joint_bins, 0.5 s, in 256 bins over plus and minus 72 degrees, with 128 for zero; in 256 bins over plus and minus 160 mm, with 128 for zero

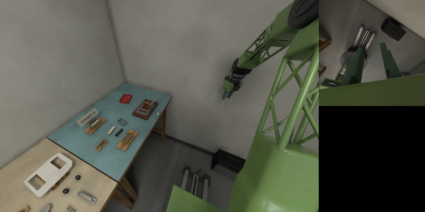R joints -3 29 103 0 49 141, 804 43 157, 0 0 -100, 68 -74 0, 36. Torso joints 555. Base. Camera 17 229 635, 69 31 -65, 41 -91 0

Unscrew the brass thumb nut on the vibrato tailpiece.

128 128 128 128 128 128 89 128 126 128 144
